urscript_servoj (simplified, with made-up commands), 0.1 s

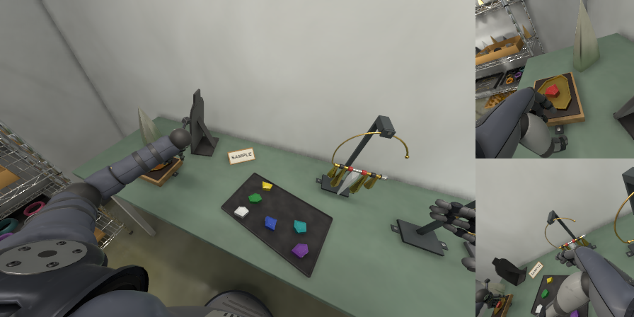R joints -33 45 65 142 -72 65 -114, 334 -279 355, 20 94 -28, 95 -26 -16, 96, tips 15 -12 123, 21 106 124, 4 106 125, -13 107 122, -28 104 102. L joints 37 55 -39 100 22 -108 127, 535 461 108, 32 6 -95, 17 -98 0, 28, tips 15 -17 124, 15 -77 126, 6 -43 74, -10 -40 66, -22 -39 60. Torso joints 833. Base. Camera 128 25 618, 68 22 -70, 31 -95 0
right: servoj([-0.5786, 0.7802, 1.1315, 2.4826, -1.2519, 1.1261, -1.9968])
right: rq_move(0)
right: set_thumb([0.015, -0.012, 0.123])
right: set_index([0.021, 0.106, 0.124])
right: set_middle([0.004, 0.106, 0.125])
right: set_ring([-0.013, 0.107, 0.122])
right: set_little([-0.028, 0.104, 0.102])
left: servoj([0.6468, 0.9531, -0.6794, 1.7527, 0.3904, -1.8817, 2.2240])
left: rq_move(181)
left: set_thumb([0.015, -0.017, 0.124])
left: set_index([0.015, -0.077, 0.126])
left: set_middle([0.006, -0.043, 0.074])
left: set_ring([-0.010, -0.040, 0.066])
left: set_little([-0.022, -0.039, 0.060])
set_torso([0.833])
set_base([0.000, 0.000, 0.0000])

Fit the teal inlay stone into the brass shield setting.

right: servoj([-0.5799, 0.7759, 1.1278, 2.4823, -1.2540, 1.1254, -2.0020])
left: servoj([0.6479, 0.9242, -0.7422, 1.8728, 0.3666, -1.8765, 2.2226])
left: set_middle([0.006, -0.044, 0.074])
left: set_ring([-0.010, -0.041, 0.066])
left: set_little([-0.021, -0.039, 0.060])
set_torso([0.834])
